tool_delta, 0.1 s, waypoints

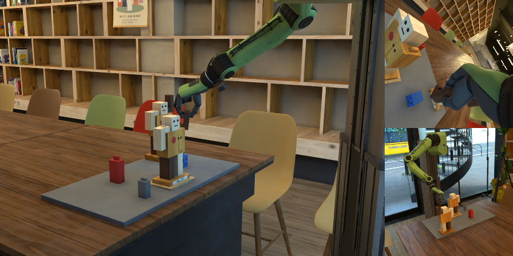R -21 260 1444, -11 92 38, -99 -12 0, 15, tips 15 29 124, 24 59 125, 6 60 125, -10 43 56. Base. Camera 470, 0 21 98, 100 0 0

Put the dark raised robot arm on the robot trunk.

R510502476493504474486t501513496i498493498m500494497r500500500 B500500500
